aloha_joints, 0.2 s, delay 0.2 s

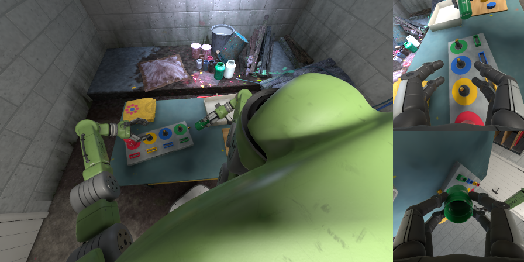R joints 54 -13 82 11 104 -144 -99, 403 -344 136, 28 78 -56, -41 62 67, 35, tips 19 -26 146, 18 26 146, -18 26 146, -18 -26 145. L joints -4 16 49 21 90 -115 11, 558 -36 152, -16 -78 -61, -88 39 -27, 57, tips 19 37 146, 18 -36 146, -18 -37 146, -18 36 146. Torso joints 794. Base. Head -37 60. Camera 86 -41 803, 39 -30 -87, -60 -80 0
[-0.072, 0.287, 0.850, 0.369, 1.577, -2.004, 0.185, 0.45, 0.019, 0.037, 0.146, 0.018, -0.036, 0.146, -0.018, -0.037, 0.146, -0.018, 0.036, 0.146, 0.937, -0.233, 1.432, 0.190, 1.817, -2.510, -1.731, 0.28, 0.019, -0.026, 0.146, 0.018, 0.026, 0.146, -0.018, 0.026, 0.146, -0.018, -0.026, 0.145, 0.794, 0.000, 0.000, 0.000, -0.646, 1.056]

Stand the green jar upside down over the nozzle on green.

[-0.055, 0.337, 0.734, 0.301, 1.832, -1.999, 0.074, 0.45, 0.019, 0.037, 0.146, 0.018, -0.037, 0.146, -0.018, -0.036, 0.146, -0.018, 0.036, 0.146, 0.755, -0.120, 1.302, 0.087, 2.074, -2.447, -1.781, 0.16, 0.018, -0.007, 0.139, 0.019, -0.003, 0.134, -0.017, -0.003, 0.134, -0.017, 0.002, 0.134, 0.794, 0.000, 0.000, 0.000, -0.645, 1.056]
